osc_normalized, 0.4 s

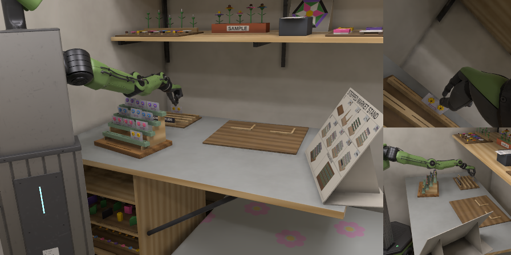R 602 -716 80, 12 -32 -94, 63 -71 32, 0, tips 20 37 124, 21 57 126, 6 34 78, -10 33 67. Base. Camera -1277 -51 559, 89 -35 -30, -38 -93 -3

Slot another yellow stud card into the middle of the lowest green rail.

[0.001, -0.001, -0.029, 0.000, 0.000, 0.000, 0.99, 0.000, 0.000, 0.000, 0.000, 0.000, 0.000, 0.000, 0.000, 0.000, 0.000, 0.000, 0.000, 0.000, 0.000, 0.000]
